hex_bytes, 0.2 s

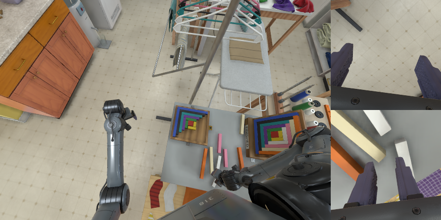R 321 911 -97, 0 100 0, 75 0 -66, 30. L -229 735 216, 0 100 0, -91 0 -41, 94. Base. Camera 1864, 0 93 36, 100 0 0

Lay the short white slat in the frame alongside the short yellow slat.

7699148097F080070EAD0800800800800800800000800800800
